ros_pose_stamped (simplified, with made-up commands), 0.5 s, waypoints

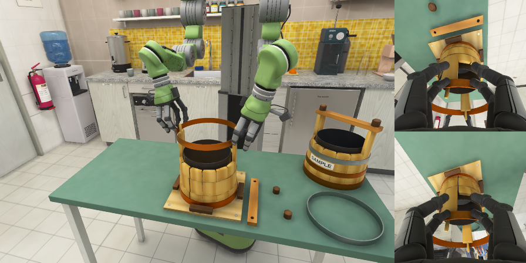R 554 32 1046, -2 28 -96, -100 -6 1, 40, tips 19 -28 146, 18 28 147, -18 28 147, -18 -28 147. L 539 287 1047, 2 -29 -96, 100 7 0, 40, tips 18 28 147, 18 -28 147, -18 -28 147, -18 28 147. Base. Camera 1118 516 1370, -74 -52 -43, -56 83 -4
right_pose: {position: {x: 0.5539, y: 0.0321, z: 1.0457}, orientation: {x: -0.722, y: 0.678, z: 0.106, w: 0.095}}
right_gripper: {position: 0.0398}
right_thumb: {thumb_x: 0.0187, thumb_y: -0.0280, thumb_z: 0.1463}
right_index: {index_x: 0.0184, index_y: 0.0278, index_z: 0.1469}
right_middle: {middle_x: -0.0184, middle_y: 0.0283, middle_z: 0.1466}
right_ring: {ring_x: -0.0184, ring_y: -0.0282, ring_z: 0.1469}
left_pose: {position: {x: 0.5389, y: 0.2875, z: 1.0473}, orientation: {x: 0.676, y: 0.723, z: -0.100, w: 0.104}}
left_gripper: {position: 0.0400}
left_thumb: {thumb_x: 0.0185, thumb_y: 0.0279, thumb_z: 0.1468}
left_index: {index_x: 0.0184, index_y: -0.0281, index_z: 0.1467}
left_middle: {middle_x: -0.0184, middle_y: -0.0284, middle_z: 0.1469}
left_ring: {ring_x: -0.0184, ring_y: 0.0282, ring_z: 0.1467}
base: {forward: 0.0000, left: 0.0000, turn_left: 0.000}

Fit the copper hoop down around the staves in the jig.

right_pose: {position: {x: 0.5537, y: 0.0369, z: 0.9645}, orientation: {x: -0.719, y: 0.679, z: 0.109, w: 0.101}}
right_gripper: {position: 0.0395}
right_thumb: {thumb_x: 0.0187, thumb_y: -0.0274, thumb_z: 0.1463}
right_index: {index_x: 0.0184, index_y: 0.0279, index_z: 0.1469}
right_middle: {middle_x: -0.0184, middle_y: 0.0205, middle_z: 0.1448}
right_ring: {ring_x: -0.0184, ring_y: -0.0254, ring_z: 0.1466}
left_pose: {position: {x: 0.5386, y: 0.2821, z: 0.9633}, orientation: {x: 0.678, y: 0.719, z: -0.104, w: 0.112}}
left_gripper: {position: 0.0403}
left_thumb: {thumb_x: 0.0185, thumb_y: 0.0280, thumb_z: 0.1468}
left_index: {index_x: 0.0184, index_y: -0.0283, index_z: 0.1468}
left_middle: {middle_x: -0.0184, middle_y: -0.0247, middle_z: 0.1465}
left_ring: {ring_x: -0.0184, ring_y: 0.0209, ring_z: 0.1456}
base: {forward: 0.0000, left: -0.0001, turn_left: 0.000}
